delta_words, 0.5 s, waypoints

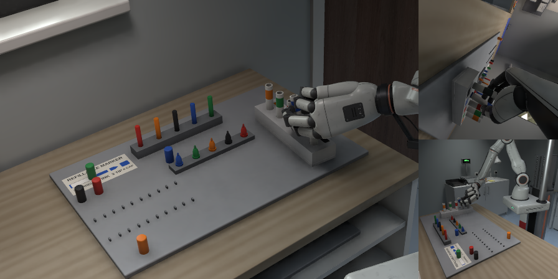R 138 751 1176, -51 31 80, -84 3 -54, 13, tips 22 50 176, 33 84 178, 8 83 177, -14 58 85, -30 58 77. Base. Camera 858, -5 56 82, 100 9 0

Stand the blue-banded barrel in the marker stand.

R right 5 down 8 near 9 tipaway 8 tipleft 5 close 13t500505499i500497499m500498499r499500500l501500500 B500500500
